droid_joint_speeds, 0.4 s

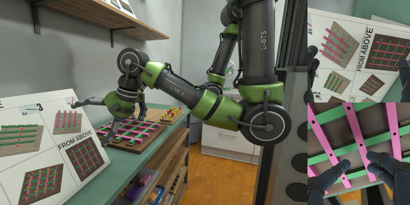R joints -16 8 103 33 -90 126, 500 -38 84, -1 -2 -100, -23 -97 2, 26, tips 0 -22 145, 12 21 147, -12 21 147. L joints 12 -15 135 0 -104 0, 471 302 167, 81 17 -56, -55 -12 -83, 126, tips 0 75 145, 12 -74 147, -12 -74 147. Torso joints 663. Base. Camera 101 659 336, 40 -89 -21, -91 -41 0

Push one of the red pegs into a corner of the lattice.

[0.51, -0.35, 0.40, 0.06, -0.09, -0.08, 0.79, 0.000, 0.000, 0.000, 0.000, 0.000, 0.000, 0.000, 0.000, 0.000, 0.00, 0.00, 0.00, 0.00, 0.00, 0.00, 0.00, 0.000, 0.000, 0.000, 0.000, 0.000, 0.000, 0.000, 0.000, 0.000, 0.000, 0.000, 0.000, 0.000]
